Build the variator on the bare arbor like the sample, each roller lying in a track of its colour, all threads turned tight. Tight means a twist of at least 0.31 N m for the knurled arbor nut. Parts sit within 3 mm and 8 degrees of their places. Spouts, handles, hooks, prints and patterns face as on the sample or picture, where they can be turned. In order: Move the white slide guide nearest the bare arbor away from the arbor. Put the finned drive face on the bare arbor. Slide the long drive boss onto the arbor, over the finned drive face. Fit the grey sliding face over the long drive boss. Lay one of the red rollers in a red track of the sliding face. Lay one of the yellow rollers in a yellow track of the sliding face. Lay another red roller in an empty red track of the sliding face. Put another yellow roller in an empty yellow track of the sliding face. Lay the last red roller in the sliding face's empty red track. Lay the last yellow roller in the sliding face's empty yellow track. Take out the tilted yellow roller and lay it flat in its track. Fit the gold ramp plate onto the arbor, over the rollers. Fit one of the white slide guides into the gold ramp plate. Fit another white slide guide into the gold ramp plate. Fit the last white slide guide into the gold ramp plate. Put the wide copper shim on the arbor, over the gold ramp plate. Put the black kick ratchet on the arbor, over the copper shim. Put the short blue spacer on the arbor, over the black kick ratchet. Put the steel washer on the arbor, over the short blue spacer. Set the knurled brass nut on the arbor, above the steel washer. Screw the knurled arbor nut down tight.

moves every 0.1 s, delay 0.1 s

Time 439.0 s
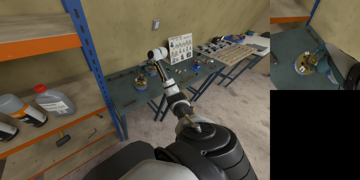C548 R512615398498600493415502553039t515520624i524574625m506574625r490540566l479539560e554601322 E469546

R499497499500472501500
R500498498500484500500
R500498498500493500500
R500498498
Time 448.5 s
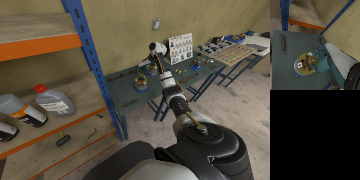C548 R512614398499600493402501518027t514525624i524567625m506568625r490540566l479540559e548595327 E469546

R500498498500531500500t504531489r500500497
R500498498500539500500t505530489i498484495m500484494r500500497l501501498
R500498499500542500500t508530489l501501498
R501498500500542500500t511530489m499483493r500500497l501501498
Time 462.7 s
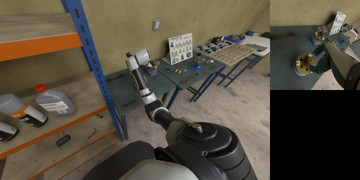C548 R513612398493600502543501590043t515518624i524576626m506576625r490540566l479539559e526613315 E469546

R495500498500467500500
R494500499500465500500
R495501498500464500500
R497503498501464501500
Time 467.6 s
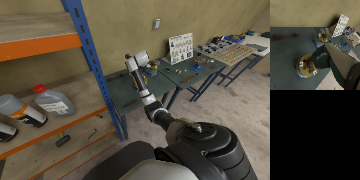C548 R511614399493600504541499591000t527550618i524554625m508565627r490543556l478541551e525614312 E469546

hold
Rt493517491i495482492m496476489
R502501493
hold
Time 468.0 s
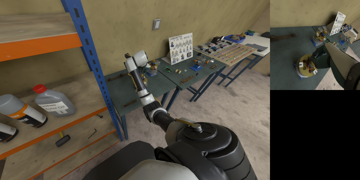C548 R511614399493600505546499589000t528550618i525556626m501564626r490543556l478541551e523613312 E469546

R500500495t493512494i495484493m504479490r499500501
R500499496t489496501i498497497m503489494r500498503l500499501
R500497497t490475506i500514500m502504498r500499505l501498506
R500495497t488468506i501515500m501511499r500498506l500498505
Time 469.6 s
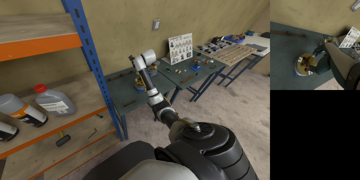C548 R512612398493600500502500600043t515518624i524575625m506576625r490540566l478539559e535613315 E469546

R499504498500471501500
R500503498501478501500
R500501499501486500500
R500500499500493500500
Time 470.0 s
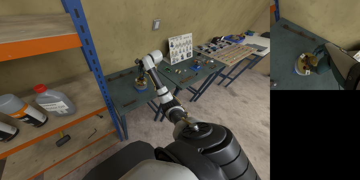C548 R512615398493600498468500595043t515518624i524575625m506576625r490540566l478539559e548611315 E469546

R499498499
hold
hold
R499498498501500500500t500504501i500495500m500495500
hold
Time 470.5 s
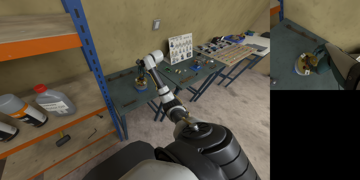C548 R512615398494600497464500593043t515518624i524575625m506576625r490540566l478539559e550610315 E469546

R499498499t500504500i500495500m500495500
Rt500505500i500495500m500495500
Rt500505500i500495500m500495500
Rt500504500i500495500m500495500
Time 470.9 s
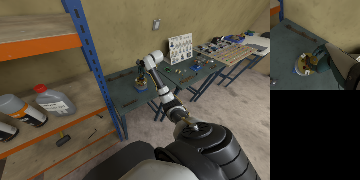C548 R511615398494600498464500593032t515523624i524569625m506570625r490540566l478539559e550610315 E469546

Rt500501500i500499500m500499500
R500498498500501500500t501516496i499493498m500493497r500500499l501500499
R500498498500504500500t503531489i498486495m499486493r500500497l501500497
R500498498500508500500t505540482i497480493m499480491
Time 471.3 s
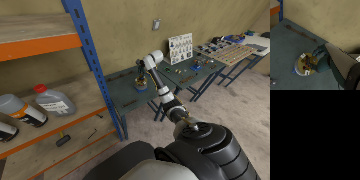C548 R511615398494600498465500593027t515525624i524567625m507568625r490540565l479539559e550610315 E469546

R500498498500513500500t504538483r500500497
R500498498500517500500t505538483i497480493m499480491r500500497l501500498
R500498499500516500500m499479491l501501498
R501498499500513500500r500500497l500501498
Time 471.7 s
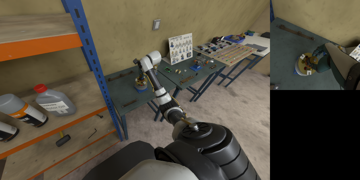C548 R511615398493600499481500598024t512527624i523565625m506568625r490540562l479539556e547612314 E469546

Rt509538483i498482493r500500497l500500498
hold
Rt511538483m498478490r500501498l500501498
hold
hold
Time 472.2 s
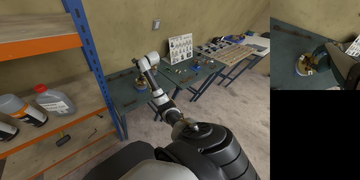C548 R511615398492600499489500599024t511527624i524564625m508568625r490540558l479540553e544613314 E469546

R501498499500506499500t511538483r499501499l500501499
R501498499500511499500
R501498499500514500500
R502498499501513500500t512539483m497477490r500501499l500500499
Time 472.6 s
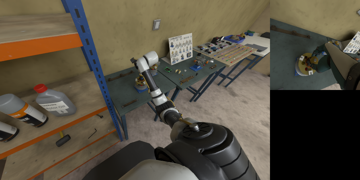C548 R511615398493600500497500600024t511527624i524564625m508569625r490541557l478542552e541614314 E469546

R502498499501509500500
R502498499500505499500t514539482i497484494r500501499
hold
hold
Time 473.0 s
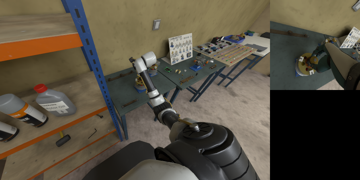C548 R511615398493600501506500600023t511527624i525563625m504567625r490542556l478542551e538615313 E469546

R501498499500506500500
R501498499500511500500t515539482i495482493m501479490r500501500
R501498499500514500500
R500498499500514499500
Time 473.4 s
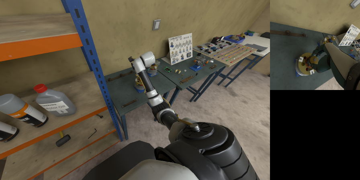C548 R511615398493600501513500599023t511527624i526564625m506568625r490543556l478542551e535615313 E469546

R500498498500510500500
hold
Rt519539481m499477489
hold
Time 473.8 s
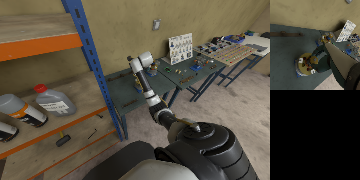C548 R512615398493600502523500597023t509527624i525564625m507568625r490543556l478542551e532615313 E469546

hold
R500498499500506499500
R499498499500511499500t519540481i495480492m496477489
R499498498500515500500
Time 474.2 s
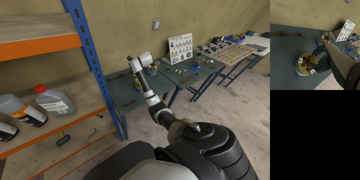C548 R512615398493600502526500597024t510527624i526564625m509568625r490543556l478542551e531615313 E469546

R499498498500514500500
R500498498500510500500
hold
R501498498t515539481
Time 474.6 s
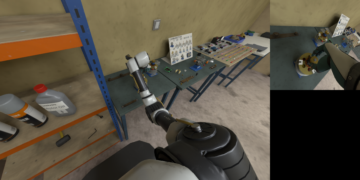C548 R511615398493600503539500592019t524531623i524563624m506568625r490543556l478542551e526614313 E469546

Rt490522489i497485495m500481492
R501496492500501500500t489504499
R499496492t492504500i498484495m500483493
R498496494t494496503i500489496m499488495r500499501l500499501
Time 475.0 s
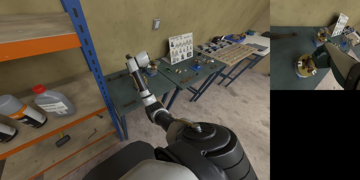C548 R512615398493600504540499591000t528557613i522561625m507563624r490543556l478542551e526614312 E469546

R498497497t491478509i501502499m499501499r500498504l501499503
R497496498t489465510i501513500m500511500r500499506l500499505
R497496499t488463510i501516501m500514501r500499505l501499505
R498498499t487460507i501512501m500513501l500499503
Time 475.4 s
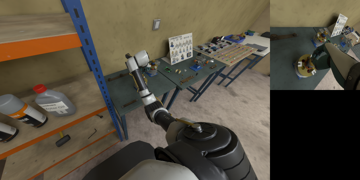C548 R511613399493600504541499591011t523543619i523568625m507569625r490541561l478540554e525614314 E469546

R499501500t489465503m499505500r500500502l500500502
R500500497t491469501r500500502l500500502
R501494494t499496501m500499500r500500502
R501492493t503510501r500500502
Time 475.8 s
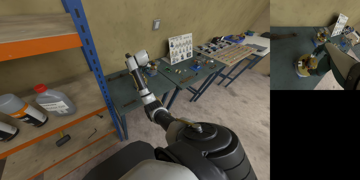C548 R511613399494600503541500591058t510503623i524576625m506577625r490541564l478540558e525613314 E469546

Rt504513501l501500501
Rt503508500r500499501
R499498499r500499501
Rt501502500l500499501
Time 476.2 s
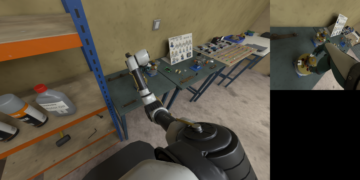C548 R512612398494600503541500591045t515516624i524576625m506577625r490541566l479540559e525613314 E469546

hold
R500497498
R500491498
R500483499500499500500
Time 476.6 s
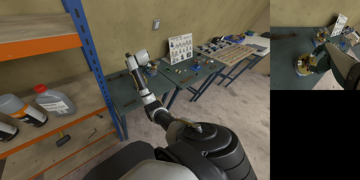C548 R512611398494600503541500591044t515517624i524576625m506577625r490540566l479539560e525613314 E469546

R504474500500495502500
R510470500500489504500
R521472502500481505500
R529476503500474505500
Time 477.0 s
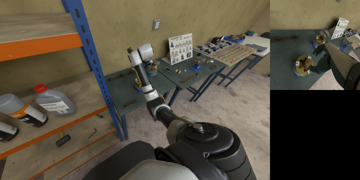C548 R514603399490599502532501595044t515517624i524576625m506577625r490540566l479539560e528610318 E469546

R536483503500470505500
R539487503500469505500
R539490502501471504500
R537490501502474503500
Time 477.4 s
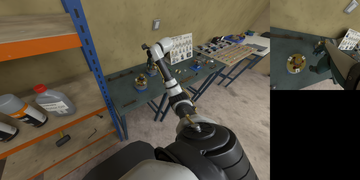C548 R527597400485599497495502600044t515517624i524576625m506577625r490540566l479539560e557601320 E469546

R530490500502482503500
R522491500501489502500
R512494500
hold
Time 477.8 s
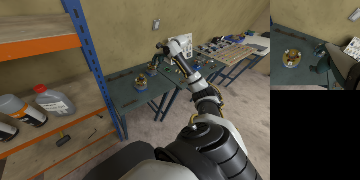C548 R537594401483599495473500596044t515517624i524576625m506577625r490540566l479539560e581586315 E469546

hold
hold
hold
hold
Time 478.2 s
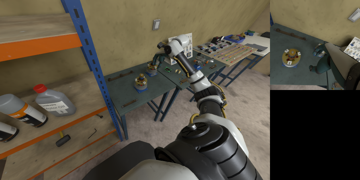C548 R538594401483598495473500596044t515517624i524576625m506577625r490540566l479539560e584584315 E469546

hold
hold
hold
hold
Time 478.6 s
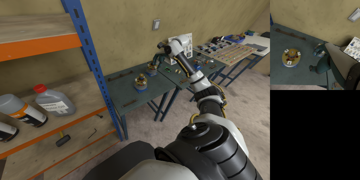C548 R538594401483598495473500596044t515517624i524576625m506577625r490540566l479539560e583584315 E469546

hold
hold
hold
hold
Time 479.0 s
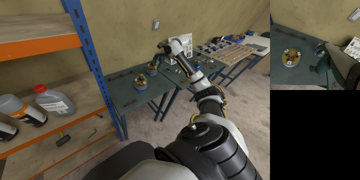C548 R538594401483598495473500596044t515517624i524576625m506577625r490540566l479539560e583584315 E469546

done
